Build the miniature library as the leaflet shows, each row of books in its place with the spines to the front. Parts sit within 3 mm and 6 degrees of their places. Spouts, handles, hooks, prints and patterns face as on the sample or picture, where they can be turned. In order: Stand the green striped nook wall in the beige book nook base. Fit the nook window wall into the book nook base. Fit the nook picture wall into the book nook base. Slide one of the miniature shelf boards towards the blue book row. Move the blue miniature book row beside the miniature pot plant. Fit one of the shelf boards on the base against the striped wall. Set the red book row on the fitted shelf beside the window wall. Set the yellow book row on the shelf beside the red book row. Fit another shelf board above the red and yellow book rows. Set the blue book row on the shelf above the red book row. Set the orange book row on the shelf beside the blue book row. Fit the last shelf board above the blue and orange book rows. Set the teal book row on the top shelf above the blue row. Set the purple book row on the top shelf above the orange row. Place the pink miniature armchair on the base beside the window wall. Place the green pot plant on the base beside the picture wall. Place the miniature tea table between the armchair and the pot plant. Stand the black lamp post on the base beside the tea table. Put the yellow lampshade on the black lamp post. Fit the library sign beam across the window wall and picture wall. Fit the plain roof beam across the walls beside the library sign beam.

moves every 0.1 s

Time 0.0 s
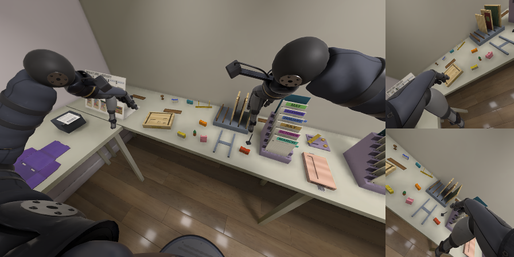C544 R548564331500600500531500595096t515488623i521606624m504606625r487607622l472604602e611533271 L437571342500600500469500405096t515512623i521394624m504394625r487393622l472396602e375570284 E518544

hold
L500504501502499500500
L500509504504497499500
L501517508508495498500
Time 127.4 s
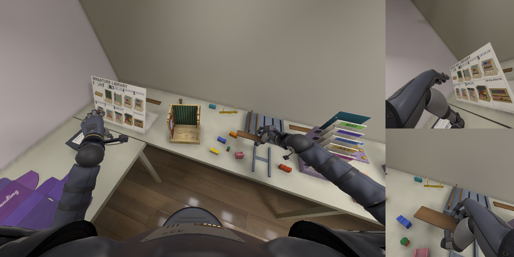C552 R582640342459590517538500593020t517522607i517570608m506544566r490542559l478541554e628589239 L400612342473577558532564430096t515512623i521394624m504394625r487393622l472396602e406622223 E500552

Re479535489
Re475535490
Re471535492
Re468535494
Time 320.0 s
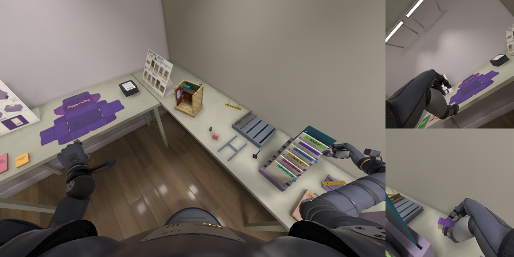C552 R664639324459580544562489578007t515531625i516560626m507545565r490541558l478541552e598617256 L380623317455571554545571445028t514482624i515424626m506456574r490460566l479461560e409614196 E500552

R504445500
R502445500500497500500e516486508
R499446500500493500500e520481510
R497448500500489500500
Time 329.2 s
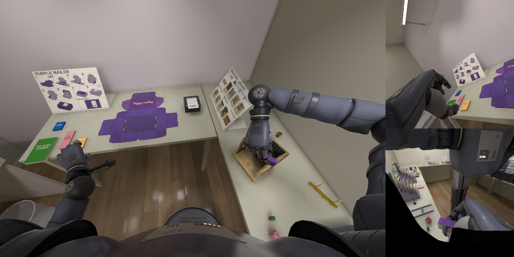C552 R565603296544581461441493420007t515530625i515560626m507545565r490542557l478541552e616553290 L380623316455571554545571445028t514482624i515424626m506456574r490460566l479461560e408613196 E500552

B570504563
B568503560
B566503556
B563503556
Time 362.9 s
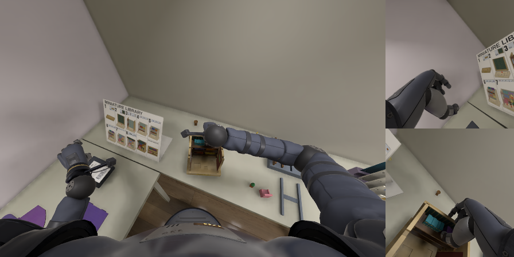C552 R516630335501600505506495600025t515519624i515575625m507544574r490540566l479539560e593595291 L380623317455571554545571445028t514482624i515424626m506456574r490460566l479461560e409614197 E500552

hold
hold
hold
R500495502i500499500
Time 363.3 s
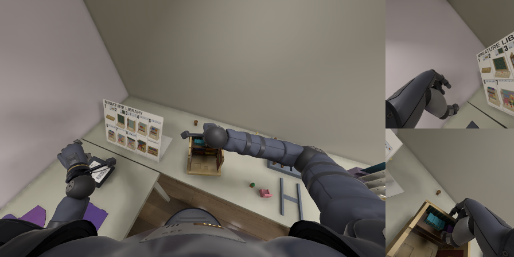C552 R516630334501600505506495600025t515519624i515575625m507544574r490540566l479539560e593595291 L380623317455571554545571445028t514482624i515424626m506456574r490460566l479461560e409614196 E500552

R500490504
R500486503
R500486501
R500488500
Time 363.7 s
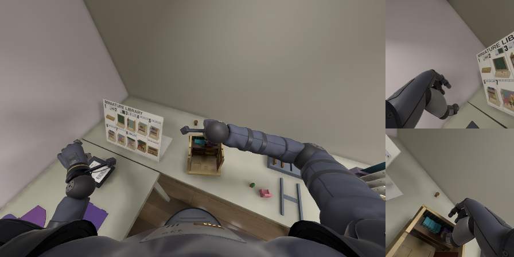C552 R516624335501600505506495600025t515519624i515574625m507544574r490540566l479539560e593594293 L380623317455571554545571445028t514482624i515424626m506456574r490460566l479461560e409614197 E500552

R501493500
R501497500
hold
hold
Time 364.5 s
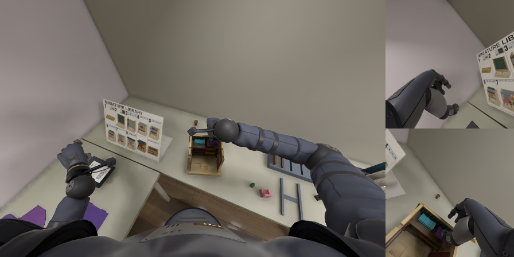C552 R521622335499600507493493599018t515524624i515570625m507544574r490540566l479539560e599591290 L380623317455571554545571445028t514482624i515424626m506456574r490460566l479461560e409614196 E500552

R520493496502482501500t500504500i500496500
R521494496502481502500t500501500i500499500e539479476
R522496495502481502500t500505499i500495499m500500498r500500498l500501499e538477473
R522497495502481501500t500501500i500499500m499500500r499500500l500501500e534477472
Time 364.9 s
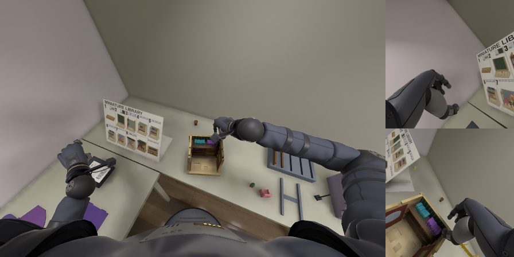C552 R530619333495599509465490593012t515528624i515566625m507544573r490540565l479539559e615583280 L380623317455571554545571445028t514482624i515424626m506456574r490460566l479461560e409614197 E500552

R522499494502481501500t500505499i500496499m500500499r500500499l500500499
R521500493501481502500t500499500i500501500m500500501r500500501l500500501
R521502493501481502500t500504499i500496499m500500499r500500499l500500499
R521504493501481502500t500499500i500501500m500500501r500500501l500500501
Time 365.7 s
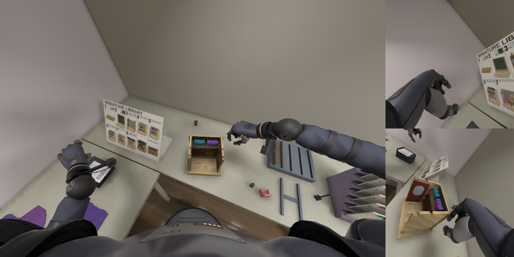C552 R547623326485599508421484560004t515534623i516561624m507544571r490540563l479539557e633566259 L380624317455571554545571445028t514482624i515424626m506456574r490460566l479461560e409614197 E500552

R517512492501481502500i499505501m500500502r500500502l500500502
R516513491500481502500m500500502r500500502
R514513490500481503500m500500501r500500501l500500501
R513514490500480503500
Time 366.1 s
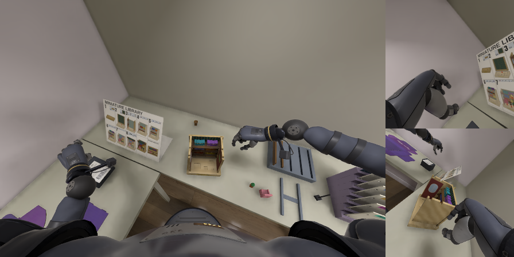C552 R554629322480598503409480536013t515527624i515566625m507544574r490540566l479539559e634565256 L380624317455571554545571445028t514482624i515424626m506456574r490460566l479461560e409614197 E500552

R513514490500480503500
R513513490501480503500
R513513490500481502500
R512512490500482502500
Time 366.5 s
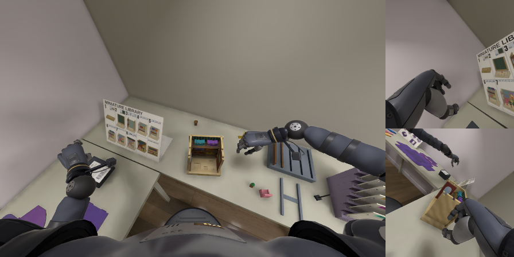C552 R559635318476597497403477509013t515527624i515567625m507544574r490540566l478539560e633568257 L380624317455571554545571445028t514482624i515424626m506456574r490460566l479461560e409614197 E500552

R507508493500489501500
R503503498500496500500
R500500500
hold
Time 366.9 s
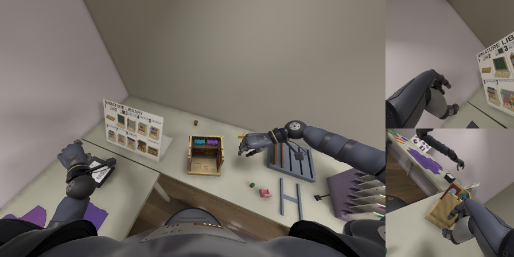C552 R560636317476597496403476502013t515527624i515567625m507544574r490540566l478539560e632570257 L380624317455571554545571445028t514482624i515424626m506456574r490460566l479461560e409614197 E500552

R501501499500499500500
R506505495500492501500
R511509490499485502500
R513512488499482502500
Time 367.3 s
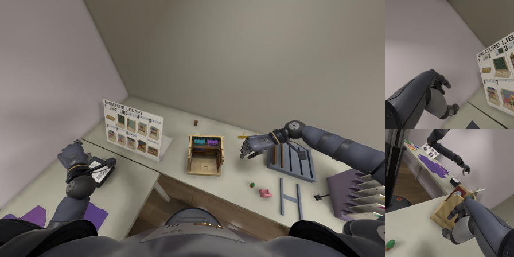C552 R563639314475596492404474488013t515527624i515567625m507544574r490540566l478539560e631571259 L380624317455571554545571445028t514482624i515424626m506456574r490460566l479461560e409614197 E500552

R513512487499481502500
R512511486499481501500e495505511
R512510486499481501500
R513509487498481501500
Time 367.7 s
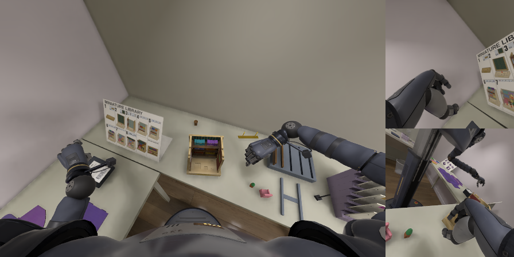C552 R569643307476596484412471462013t515527624i515567625m507544574r490540566l478539560e630573262 L380623317455571554545571445028t514482624i515424626m506456574r490460566l479461560e409614197 E500552

R513510486498481502500
R513509486498481501500
R512509485498481501500
R512508485498481501500
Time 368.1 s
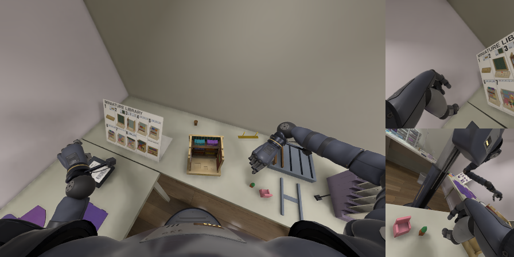C552 R574647301479595475427468440013t515527624i515567625m507544574r490540566l478539560e627576266 L380623317455571554545571445028t514482624i515424626m506456574r490460566l479461560e409614197 E500552

R511508484498481501500
R511508484498481500500
R511508484498481500500
R512507484498481501500
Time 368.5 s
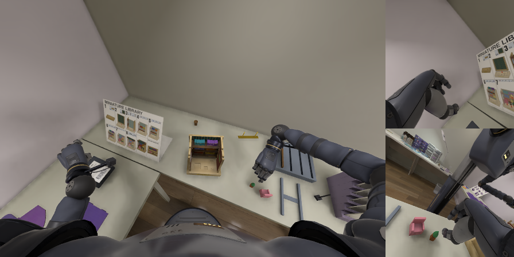C552 R580650294487594467447465423013t515527624i515567625m507544574r490540566l478539560e625579268 L380623317455571554545571445028t514482624i515424626m506456574r490460566l479461560e409614197 E500552

R512507484497481501500e496501506
R511507484497481500500
R511506484498481500500
R511506483498481500500
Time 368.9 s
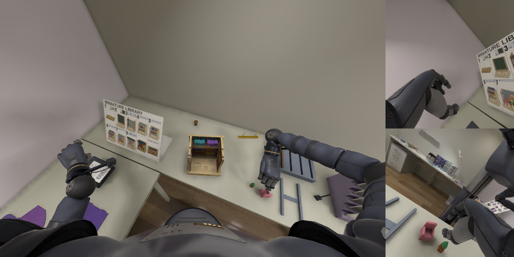C552 R584653287495592462468462413013t515527624i515567625m507544574r490540566l478539560e623580270 L380624317455571554545571445028t514482624i515424626m506456574r490460566l479461560e409614196 E500552

R510506483498482499500
R508505485498484499500
R507503488498487500500
R505502493499492500500
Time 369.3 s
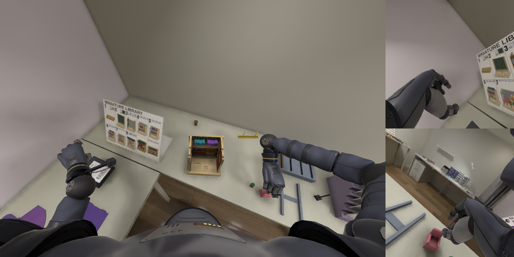C552 R589655280505591459491460409013t515527624i515567625m507544574r490540566l478539560e623581270 L380624317455571554545571445028t514482624i515424626m506456574r490460566l479461560e409614197 E500552

R502501496499496500500e500497503
R501501498e500496504
R500500500
hold
hold
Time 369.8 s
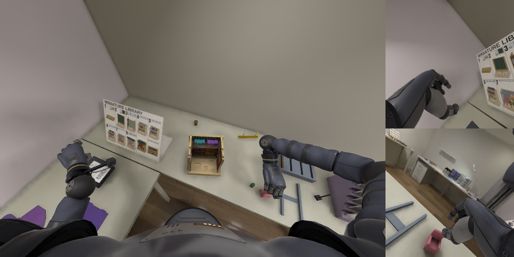C552 R589655280506591459493459409013t515527624i515567625m507544574r490540566l478539560e623580271 L380623317455571554545571445028t514482624i515424626m506456574r490460566l479461560e409614197 E500552

R500507500
R500515500501501499500
R500520500
R500520501
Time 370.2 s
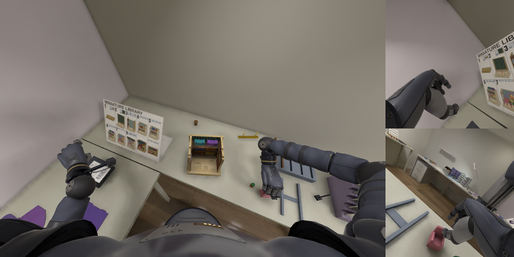C552 R590660280506591459492460409013t515527624i515567625m507544574r490540566l478539560e621582272 L380623317455571554545571445028t514482624i515424626m506456574r490460566l479461560e409614197 E500552

R500518500
R500515500
hold
R500502500
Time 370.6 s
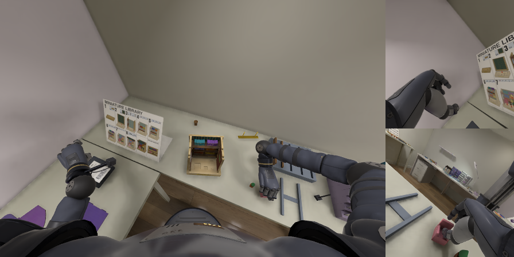C552 R589667280506591459492460409013t515527624i515567625m507544574r490540566l478539560e619586273 L380623317455571554545571445028t514482624i515424626m506456574r490460566l479461560e409614197 E500552

R500500500
Rt500506500i501496500
hold
Ri500496500
Rt500505500i500496500
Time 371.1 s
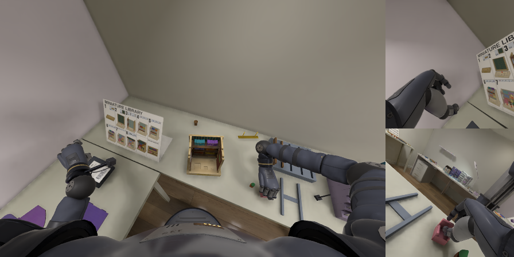C552 R589667280506591459492460409006t515532625i516563625m507544574r490540566l478539560e619586273 L380623317455571554545571445028t514482624i515424626m506456574r490460566l479461560e409614197 E500552

Rt500504500i500496500
Rt499505500i500496500
Rt499505500i500496500
Rt500501500i500499500
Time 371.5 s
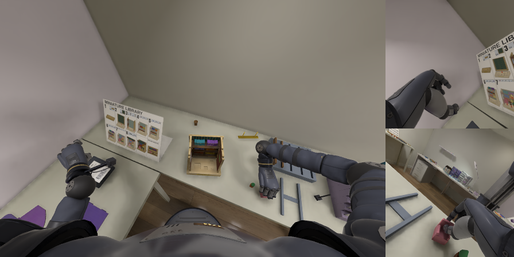C552 R589667280506591459492460409000t515537625i516560626m507544574r490540566l478539560e619586273 L380623317455571554545571445028t514482624i515424626m506456574r490460566l479461560e409614197 E500552

Rt501505498i501495498m500500499r500500499l501500499
Rt501507497i501493497m500500497r500500497l501500497
hold
Rt501508498i501493498m500500497r500500497l501500497
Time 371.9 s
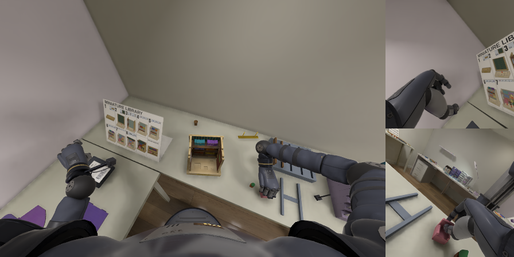C552 R589667280506591459492460409000t515538624i516558625m507544572r490540564l479539557e619586273 L380623317455571554545571445028t514482624i515424626m506456574r490460566l479461560e409614197 E500552

Rm500500497r500500497l500500498
Rm500500497r500500497l500500498
Rt501507498m500500497r500500497l500500498
R500496500
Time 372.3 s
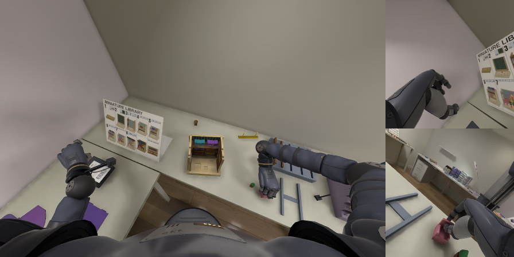C552 R589667280506591459492460409000t515538624i516559625m507544568r490540560l479539555e619586273 L380623317455571554545571445028t514482624i515424626m506456574r490460566l479461560e409614197 E500552

R500490500m500500497r500501498l500501498
R500488500
R500490500
R500493500m500500499r499501499l500501499
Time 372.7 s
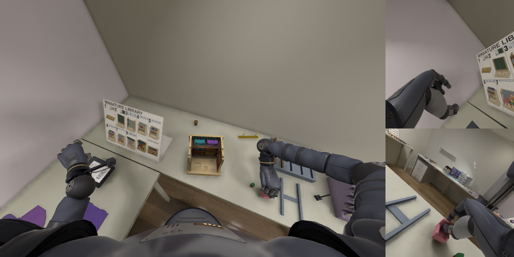C552 R589663280506591459492460409000t515538625i516558625m507544565r490540558l479540553e620584272 L380623317455571554545571445028t514482624i515424626m506456574r490460566l479461560e409614197 E500552

hold
hold
hold
R502498505500504500500
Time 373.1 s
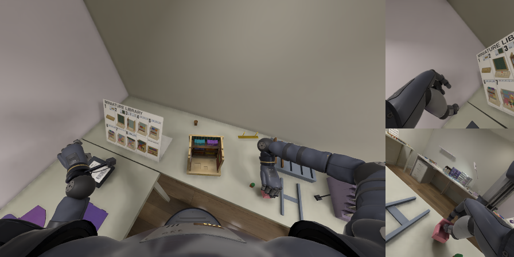C552 R589662280506591459491460409000t515538625i516558625m507544565r490541558l478541552e621583272 L380623317455571554545571445028t514482624i515424626m506456574r490460566l479461560e409614197 E500552

R505496511500508500500
R507493518500512500500
R507490523500516500500
R504487525500518499500
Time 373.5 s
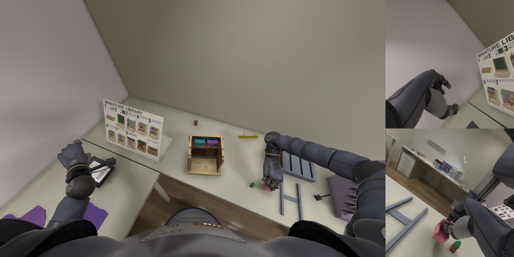C552 R592658288498591459473460413000t515538625i516558625m507544565r490541558l478541552e621582272 L380623317455571554545571445028t514482624i515424626m506456574r490460566l479461560e409614197 E500552

R499484525500519499500
R493481523500519499500
R489480520500518499500e503491502
R486480516500518499500
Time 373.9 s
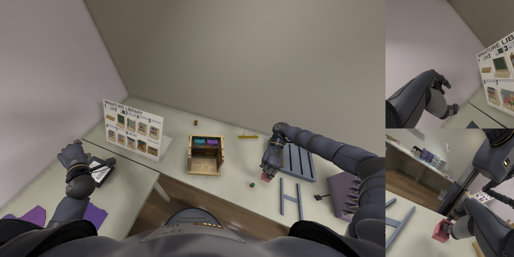C552 R588650298488591461449460424000t515538625i516558625m507544565r490541558l478541552e622579273 L380623317455571554545571445028t514482624i515424626m506456574r490460566l479461560e409614197 E500552

R483480514500519500500
R480480511500519500500
R479480508500519500500
R478480506500519500500
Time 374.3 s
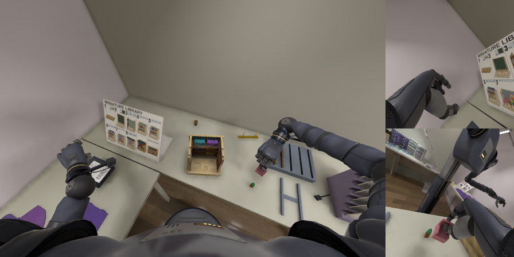C552 R579641303478591465429461441000t515538625i516558625m507544565r490541558l478541552e625576270 L380623317455571554545571445028t514482624i515424626m506456574r490460566l479461560e409614197 E500552

R477481506500519500500
R476481505500519499500
R476481505500519499500
R477481504500519500500
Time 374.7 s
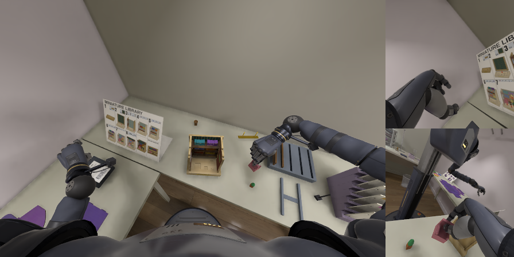C552 R569633305471592472415462463000t515538625i516558625m507544565r490541558l478541552e629572265 L380623317455571554545571445028t514482624i515424626m506456574r490460566l479461560e409614197 E500552

R477481504500519501500
R476481504499519500500e508486488
R476481504499519500500
R476481504500519500500
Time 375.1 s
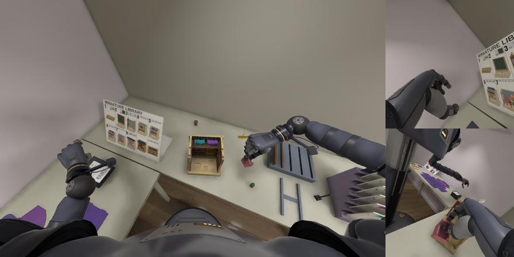C552 R558625308465591481408462489000t515538625i516558625m507544565r490541558l478541552e632567259 L380624317455571554545571445028t514482624i515424626m506456574r490460566l479461560e409614197 E500552

R476481504500519500500
R476481504500519500500
R478482504500518501500
R486489503500511501500
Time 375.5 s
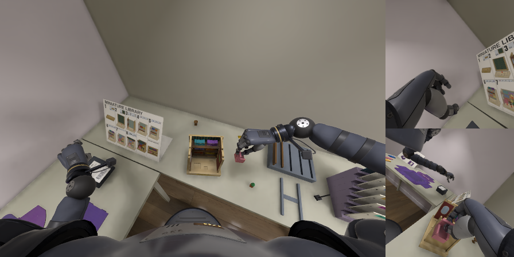C552 R548617310461591490408462513000t515538625i516558625m507544565r490541558l478541552e635563254 L380624317455571554545571445028t514482624i515424626m506456574r490460566l479461560e409614197 E500552

R495496501500504500500
hold
hold
hold
hold
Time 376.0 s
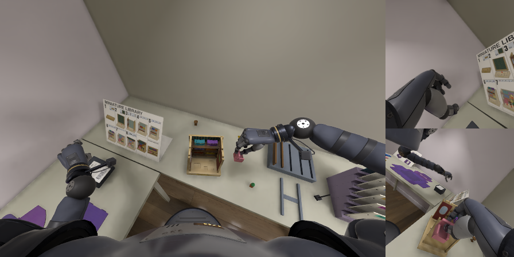C552 R548617310461592491409462515000t515538625i516558625m507544565r490541558l478541552e635563253 L380624317455571554545571445028t514482624i515424626m506456574r490460566l479461560e409614196 E500552

R489493502500508500500
R479486504499516500500
R474484504499519499500
R473486504500519499500
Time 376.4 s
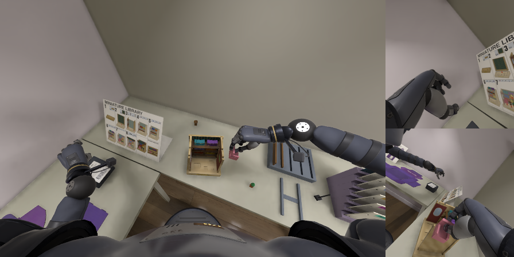C552 R542613311460592496412463529000t515538625i516558625m507544565r490541558l478541552e635561253 L380623317455571554545571445028t514482624i515424626m506456574r490460566l479461560e409614196 E500552

R475489504500517500500
R478493504500514501500
R480496504500513501500
R480500503499513500500
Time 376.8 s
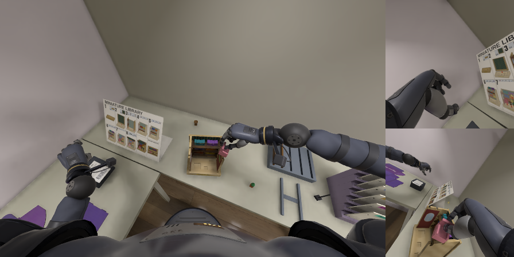C552 R531609313461592506422463550000t515538625i516558625m507544565r490541558l478541552e634561256 L380624317455571554545571445028t514482624i515424626m506456574r490460566l479461560e409614197 E500552

R480504503499512500500
R481507503500513500500e491527510
R481512504500516500500e486542507
R480518505500519500500e481551506
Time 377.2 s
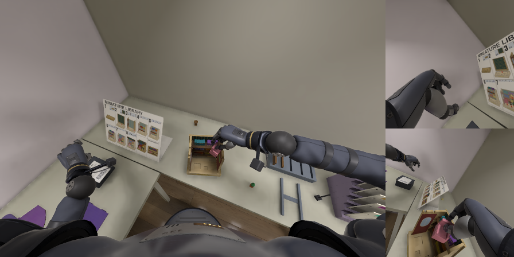C552 R522612315463592512433464565000t515538625i516558625m507544565r490541558l478541552e630573261 L380623317455571554545570445028t514482624i515424626m506456574r490460566l479461560e409614197 E500552

R482523504500520501500e477552502
R485526504500520501500
R487528502500519500500
R489529502500519500500
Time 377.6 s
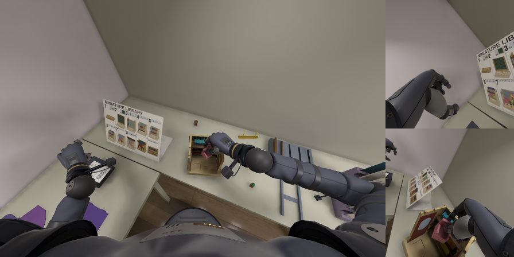C552 R515623317466592522455464581000t515538625i516558625m507544565r490541558l478541552e619594261 L380623317455571554545570445028t514482624i515424626m506456574r490460566l479461560e409614197 E500552

R490531501500520500500
R491531501500520500500
R491530501500519500500
R490530501500518500500e465532485
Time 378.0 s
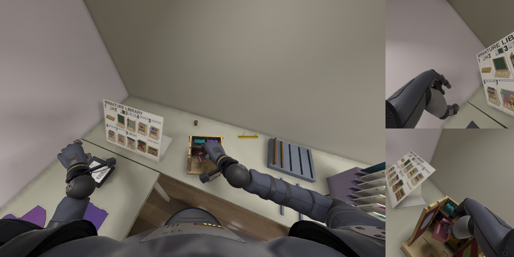C552 R511636317473592530480464591000t515538625i516558625m507544565r490541558l478541552e605612254 L380623317455571554545570445028t514482624i515424626m506456574r490460566l479461560e409614197 E500552

R490530501500519500500e464528485
R491529501500519500500e463525485
R492525500500516500500
R494520500500512500500
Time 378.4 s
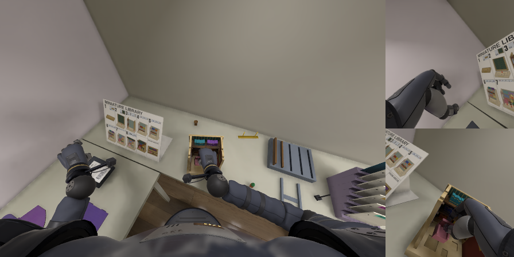C552 R508649318481592536505465593000t515538625i516558625m507544565r490541558l478541552e591623247 L380624317455571554545570445028t514482624i515424626m506456574r490460566l479461560e409614197 E500552

R496513501500508500500
R498507501500504500500
R500503500500502499500
R500501500
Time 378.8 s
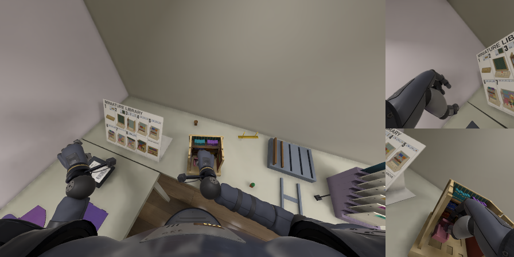C552 R507652318485592537513465593000t515538625i516558625m507544565r490541558l478541552e586625245 L380623317455571554545571445028t514482624i515424626m506456574r490460566l479461560e409614196 E500552

R500500500500500500500
hold
R500500500
R500504500499500500500
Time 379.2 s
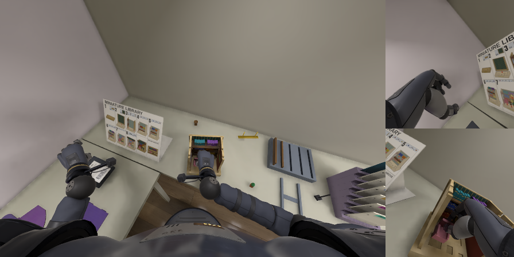C552 R507653318485592537513465593000t515538625i516558625m507544565r490541558l478541552e585625245 L380623317455571554545571445028t514482624i515424626m506456574r490460566l479461560e409614197 E500552

R500509500
R501510500499500500500
R501509500
R500508500
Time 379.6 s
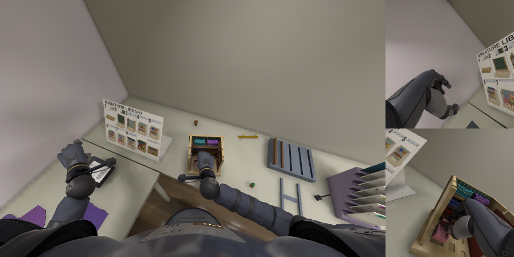C552 R507656318485592536513466593000t515538625i516558625m507544565r490541558l478541552e585625245 L380623317455571554545571445028t514482624i515424626m506456574r490460566l479461560e409614197 E500552

R500507500
R500504500
hold
R501501498
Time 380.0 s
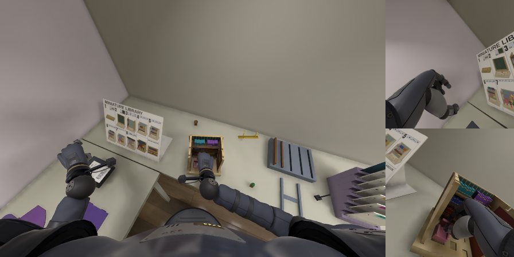C552 R507658318485592536513466593000t515538625i516558625m507544565r490541558l478541552e585625244 L380623317455571554545571445028t514482624i515424626m506456574r490460566l479461560e409614197 E500552

R502500497
R502500497
R502500498499500500500
R501500500497500498500
